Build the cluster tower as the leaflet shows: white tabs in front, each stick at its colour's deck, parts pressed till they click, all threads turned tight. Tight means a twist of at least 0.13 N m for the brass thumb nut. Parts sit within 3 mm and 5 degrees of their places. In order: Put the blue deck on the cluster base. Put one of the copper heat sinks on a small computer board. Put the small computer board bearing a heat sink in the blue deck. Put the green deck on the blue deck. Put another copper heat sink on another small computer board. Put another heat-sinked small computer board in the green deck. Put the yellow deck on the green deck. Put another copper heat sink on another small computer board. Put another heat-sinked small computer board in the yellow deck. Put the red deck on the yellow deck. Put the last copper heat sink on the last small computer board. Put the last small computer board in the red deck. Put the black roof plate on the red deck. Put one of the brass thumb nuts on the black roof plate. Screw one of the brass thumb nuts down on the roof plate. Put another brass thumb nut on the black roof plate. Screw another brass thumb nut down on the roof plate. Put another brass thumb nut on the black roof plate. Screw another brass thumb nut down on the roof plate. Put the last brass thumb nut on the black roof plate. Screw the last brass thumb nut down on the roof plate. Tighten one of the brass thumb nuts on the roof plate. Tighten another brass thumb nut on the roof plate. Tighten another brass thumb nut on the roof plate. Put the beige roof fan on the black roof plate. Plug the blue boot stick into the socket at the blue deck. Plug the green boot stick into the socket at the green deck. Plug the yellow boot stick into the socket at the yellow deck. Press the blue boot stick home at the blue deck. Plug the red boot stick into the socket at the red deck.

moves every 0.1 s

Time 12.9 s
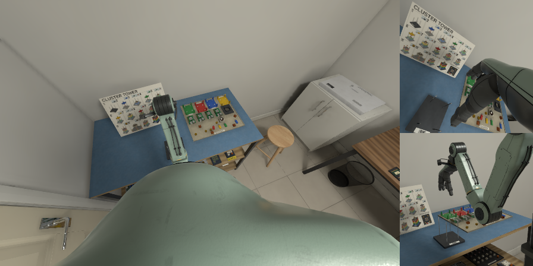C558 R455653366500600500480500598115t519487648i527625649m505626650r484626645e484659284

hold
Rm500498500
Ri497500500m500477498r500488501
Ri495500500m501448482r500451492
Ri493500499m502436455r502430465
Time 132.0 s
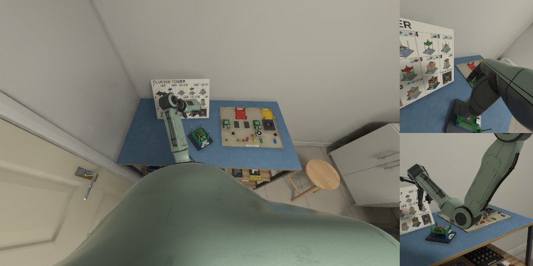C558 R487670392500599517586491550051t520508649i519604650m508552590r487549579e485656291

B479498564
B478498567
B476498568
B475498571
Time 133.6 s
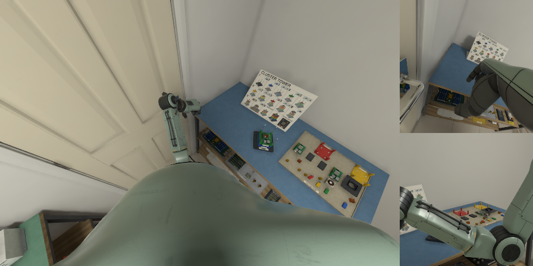C558 R487669392500599517586491550051t520508649i519604650m508552590r487549579e485656292

B480498553
B482498549
R501500500 B484498545
B485498540
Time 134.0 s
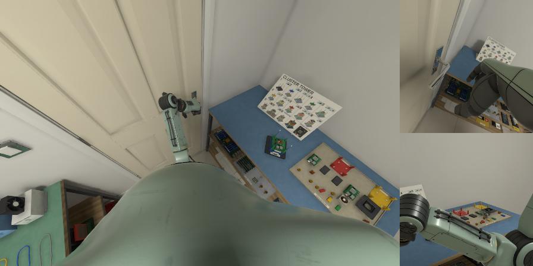C558 R487669392500599517586491550051t520508649i519604650m508552590r487549579e485656291

B486498537
B488498532
B490499527
R501500500 B492499522
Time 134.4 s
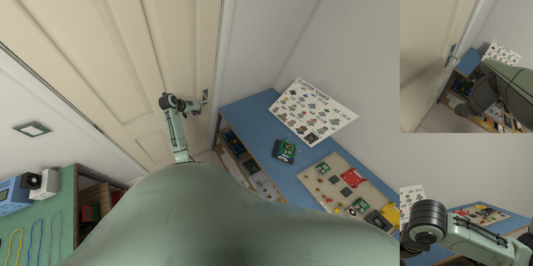C558 R487669392500599517586491550051t520508649i519604650m508552590r487549579e485656291

B494499518
B496499513
B498499508
B499499503
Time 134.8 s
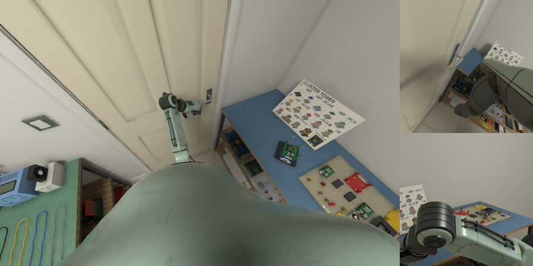C558 R487669392500599517586491550051t520508649i519604650m508552590r487549579e484656290

B499499498
R501500500 B497499491
R501500500 B494499484
B492499478
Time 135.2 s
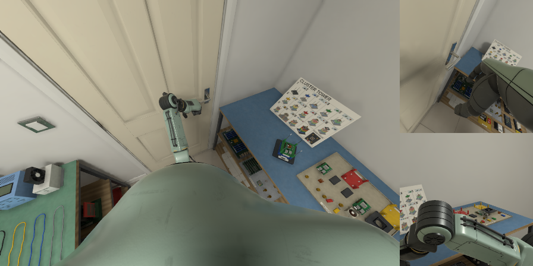C558 R488670391500599517586491550051t520508649i519604650m508552590r487549579e484656290

R501499499 B491499471
B489499466
B486499461
R501500500500501500500 B485499455
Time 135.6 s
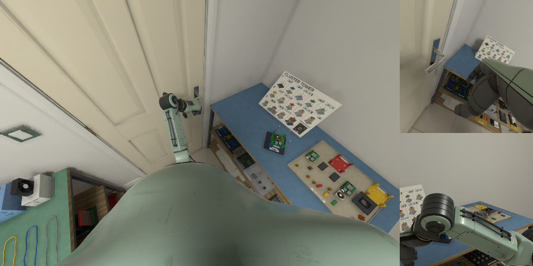C558 R488670391500599517586491550051t520508649i519604650m508552590r487549579e483656290

B483500448
B481500443
B480500438
B479501434
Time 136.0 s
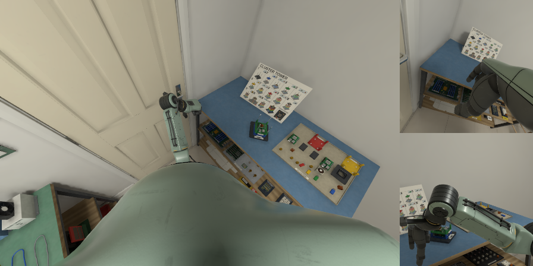C558 R488669392500599517587491549051t520508649i519604650m508552590r487549579e483656291

R501500500 B478501431
B477501427
B475502425
B474502422
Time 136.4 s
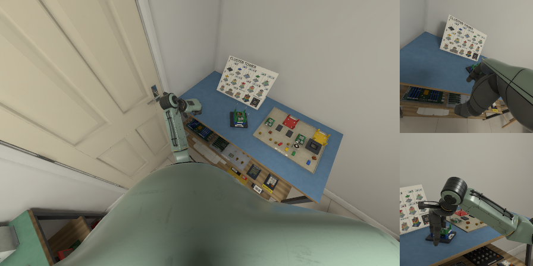C558 R488670392500599517587491549051t520508649i519604650m508552590r487549579e483656291

B474502420
B474502420
B473503420
B473503420
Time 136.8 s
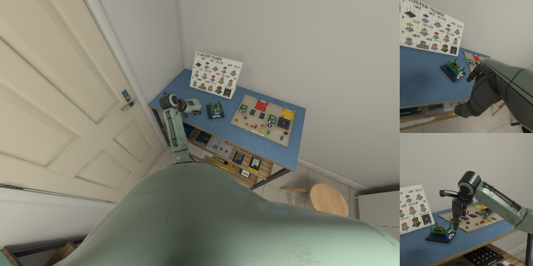C558 R488670392500599517587491549051t520508649i519604650m508552590r487549579e482656291

B474503422
B474503424
B474503426
B474503428
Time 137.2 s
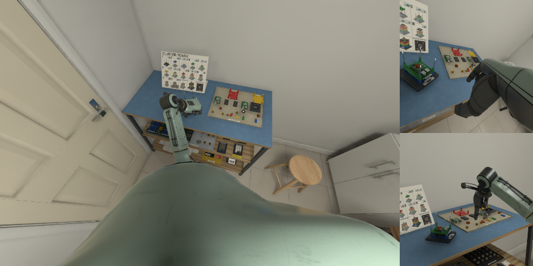C558 R488670392500599517587491549051t520508649i519604650m508552590r487549579e482656291

B475503431
B476503435
B477503439
R499500500 B479503443
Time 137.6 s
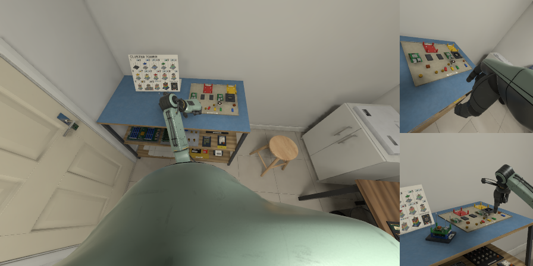C558 R488669392500599517587491549051t520508649i519604650m508552590r487549579e483656291

B480503448
B481502453
R499500500 B483502458
B485502461
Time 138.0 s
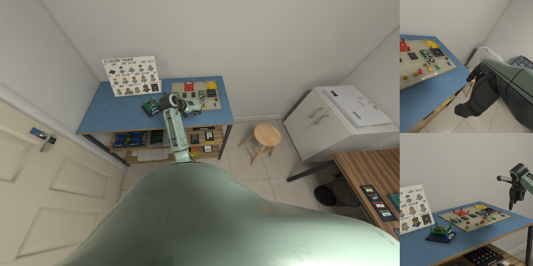C558 R488669392500599517587491549051t520508649i519604650m508552590r487549579e483656291

B486502464
B488502469
R499500500 B490502475
B492502480
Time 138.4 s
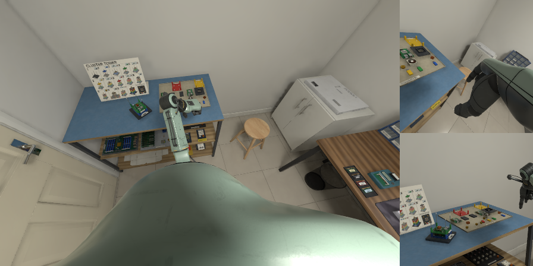C558 R488669392500599517587491549051t520508649i519604650m508552590r487549579e484656290

B494502484
R499500500 B497502489
B499502494
R499501501
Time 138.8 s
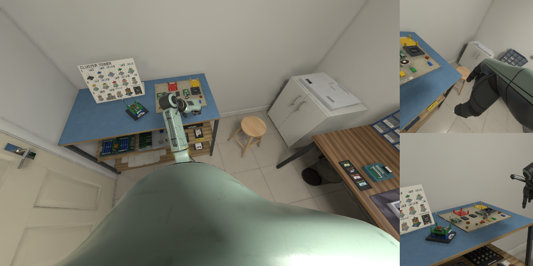C558 R488669392500599517587491549051t520508649i519604650m508552590r487549579e484656290

hold
hold
hold
hold
hold
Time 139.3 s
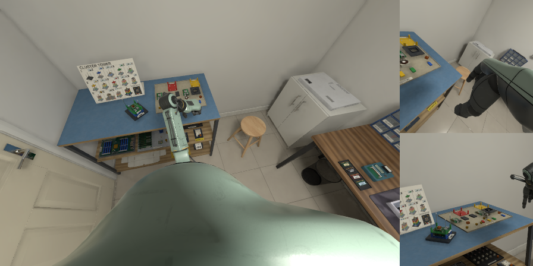C558 R487670392500599517587491549051t520508649i519604650m508552590r487549579e484656290

hold
B501500500
B505500500
B512500500
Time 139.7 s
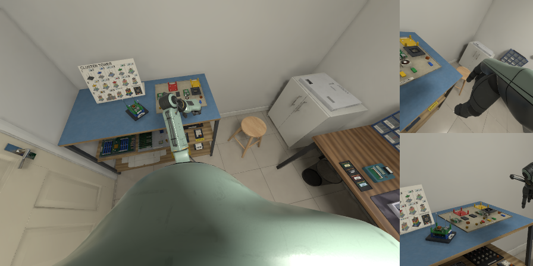C558 R487669392500599517587491549051t520508649i519604650m508552590r487549579e484656290

B520500498
B528500494
B535499491
B542499491
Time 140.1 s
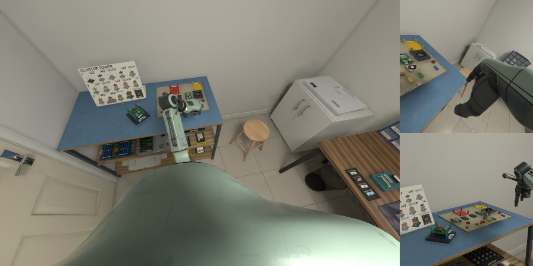C558 R488669392500599517587491549051t520508649i519604650m508552590r487549579e485656288

B548499493
B552499493
B556498494
B559498495
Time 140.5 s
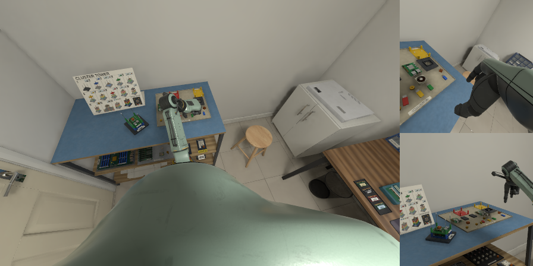C558 R488669392500599517587491549051t520508649i519604650m508552590r487549579e485656287

B562498497
B562498499
B562498500
B561498501
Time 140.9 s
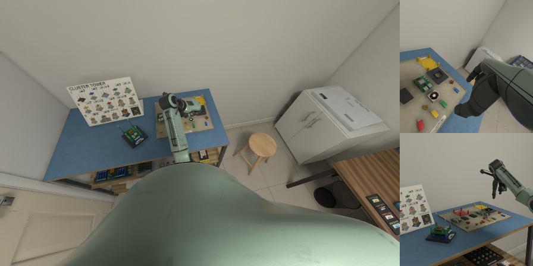C558 R488670392500599517587491549051t520508649i519604650m508552590r487549579e485656287

B558499502
B554499503
B550499502
B545499502
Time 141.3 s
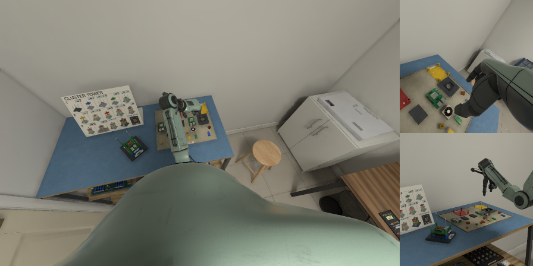C558 R488670391500599517587491549051t520508649i519604650m508552590r487549579e485656287

B539499503
B532499503
B524499502
B516499502
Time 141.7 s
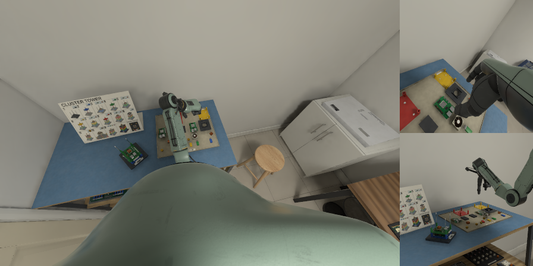C558 R488670391500599517587491549051t520508649i519604650m508552590r487549579e485656288

B508499502
hold
hold
hold
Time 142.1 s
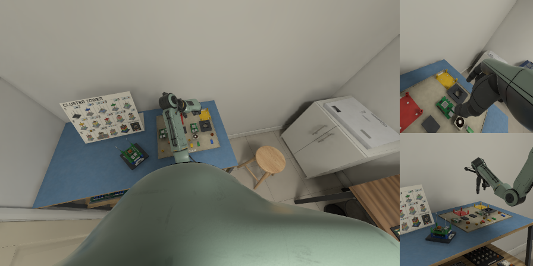C558 R488669392500599517587491549051t520508649i519604650m508552590r487549579e484656290

hold
hold
hold
hold
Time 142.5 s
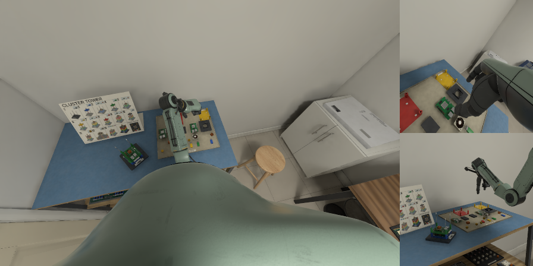C558 R488670392500599517587491549051t520508649i519604650m508552590r487549579e484656290

R501501501 B500500500
R505508508501502501500
R510516517501504502500
R514524525502505503500
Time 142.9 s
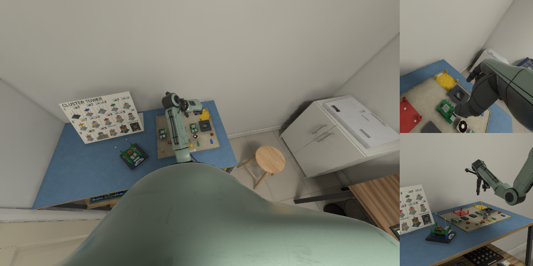C558 R490674397499598518589493546051t520508649i519604650m508552590r487549579e485655292

R517528530503506503500
R518530531503507503500
R518530532503507503500
R518530531503507503500
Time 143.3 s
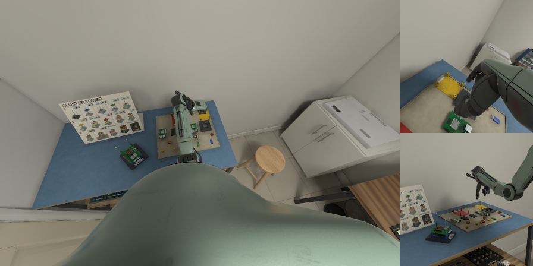C558 R497686409497598521593495537051t520508649i519604650m508552590r487549579e487651299

R518530531503507503500
R517528530503507503500
R516525527503506503500
R513522523503505503500
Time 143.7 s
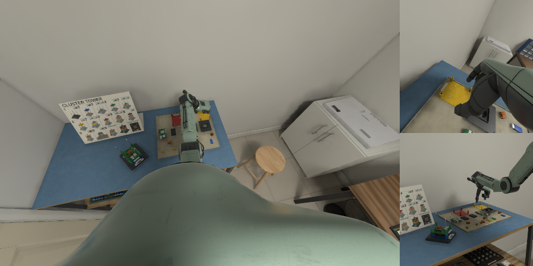C558 R505700423494597525596499527051t520508649i519604650m508552590r487549579e489643310

R511518520503505502500
R507512513502503501500
R503504505
hold
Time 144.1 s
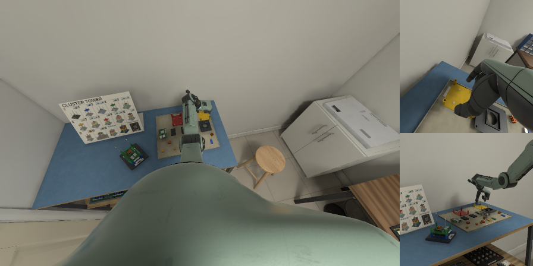C558 R508704428493596527597500523051t520508649i519604650m508552590r487549579e491637317

hold
hold
hold
hold
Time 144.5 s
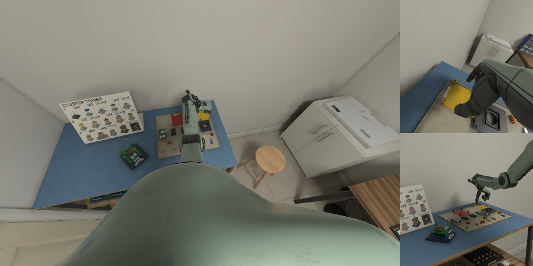C558 R508704428494596527597500523051t520508649i519604650m508552590r487549579e491638317

R502510501
R504520501500501500500
R503520501
R501515502
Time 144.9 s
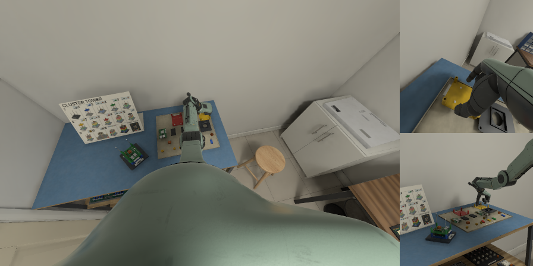C558 R509711429494596527597500522051t520508649i519604650m508552590r487549579e491635319

R501514500
R500511500
R500507500
hold
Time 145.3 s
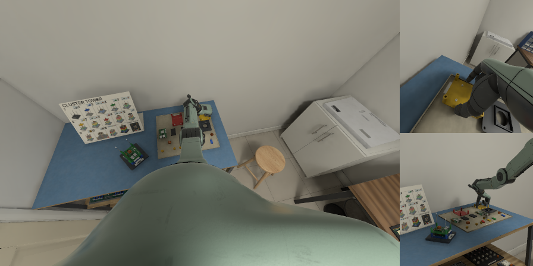C558 R509715429494596527597500522051t520508649i519605650m508552590r487549579e491632322

hold
Rt500502500i500501500
Rt500506500
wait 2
Rt500504500
Rt499504500
hold
Rt499504500
Rt500504500
Rt500504500
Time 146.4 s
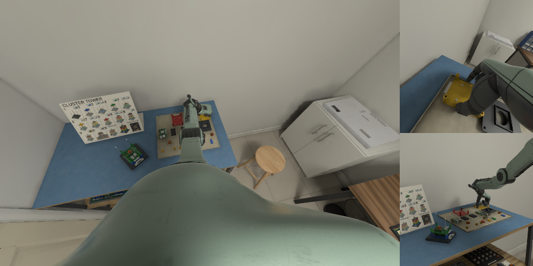C558 R509715429494596527597500522046t520514649i519606650m508552590r487549579e491632322

Rt500504500
Rt500503500i501497500
Rt500506499i501494500m500500497r500500498
Rm500500496r500500497
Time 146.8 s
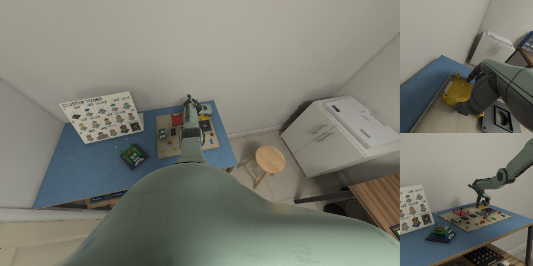C558 R509715429494596527597500522045t520515649i520604650m508552588r487549578e491632322

Rt500507499i500494500r500500496
Rt500508500i500493500m500500497
Rt500509500i500492500m500500497r500501497
Rt500510499i501491500m500500496
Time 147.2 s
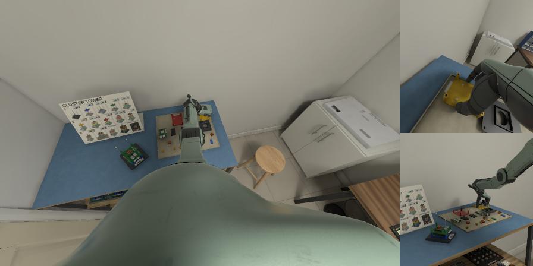C558 R509715429494596527597500522044t520515649i520603650m508553584r487549574e491632322

Rt500511499i501490500r500501497
Rt500512499i501490500m500500497
Rt500513499i500490500m500501497r500501497
Rt501514499i500491500
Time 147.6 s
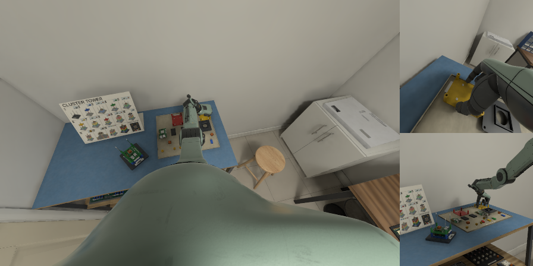C558 R509715429494596527597499522042t519516649i520599650m508553580r487550571e491632322

Rt501515499i501490500m500501498r500501498
R501503499i501489500m500500498r500501498
Rt501516498m500500498
Rm500500498r500500498
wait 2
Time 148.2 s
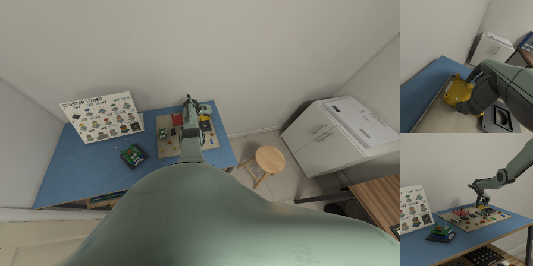C558 R509715429494596527597499522041t520516649i520599650m508554576r487551568e491632322

R500501501500500500500
Rr500501500
hold
hold
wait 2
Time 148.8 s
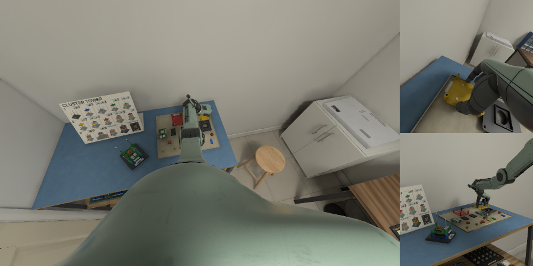C558 R509715429495596528597499522041t519516649i520599650m508554576r487552567e490632322

R501487500
R501473500
R502467500t501517498i501488498
R501471499t500513498i500488498
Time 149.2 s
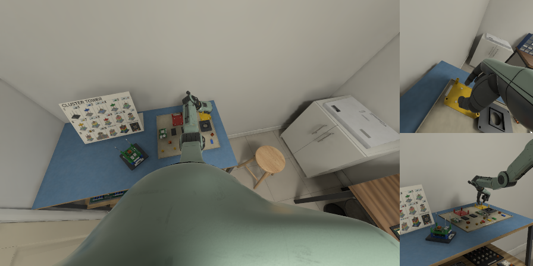C558 R509706429495596528597499522019t520532647i521587650m508554576r487552567e491636318

R500483500t499493502i498501501m500499513r500496512
Rt499492502i498502501
Rt499495502i499500501
R500500500t500503500i501495500r500500503
